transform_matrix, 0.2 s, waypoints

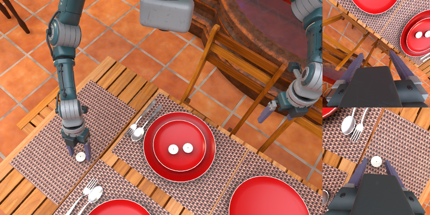R 399 -344 751, 35 -13 -93, -36 -93 0, 54. L 397 295 941, 0 0 -100, 0 -100 0, 80. Camera 654 -75 1636, -42 4 -91, 10 100 0
right matrix: 0.865 -0.359 0.349 0.399 -0.335 -0.933 -0.130 -0.344 0.372 -0.005 -0.928 0.751; gripper: 0.054
left matrix: 1.000 0.000 0.000 0.397 0.000 -1.000 0.001 0.295 0.000 -0.001 -1.000 0.941; gripper: 0.080

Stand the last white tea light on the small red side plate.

right matrix: 0.868 -0.350 0.351 0.399 -0.325 -0.937 -0.131 -0.344 0.375 -0.001 -0.927 0.740; gripper: 0.038
left matrix: 1.000 0.000 0.000 0.397 0.000 -1.000 0.000 0.295 0.000 0.000 -1.000 0.941
